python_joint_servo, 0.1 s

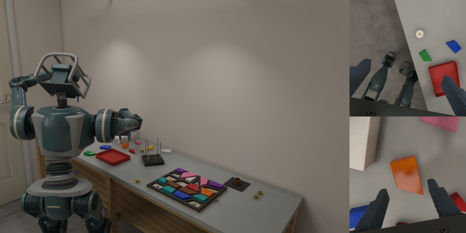R joints 76 21 -74 50 -107 91 38, 613 -206 61, -1 -1 -100, -19 -98 1, 61. L joints 124 29 -97 78 -62 105 -108, 478 149 374, 0 0 -100, 35 -94 0, 110. Torso joints 373. Base. Camera -1274 -541 764, 97 -2 -26, -1 -100 4
right.servo_j([1.334, 0.369, -1.297, 0.867, -1.861, 1.582, 0.661])
right.gripper.move(0.061)
left.servo_j([2.165, 0.507, -1.696, 1.369, -1.086, 1.834, -1.886])
left.gripper.move(0.110)
torso.move(0.373)
base.move(0.000, 0.000, 0.000)

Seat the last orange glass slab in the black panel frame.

right.servo_j([1.325, 0.357, -1.305, 0.835, -1.870, 1.552, 0.637])
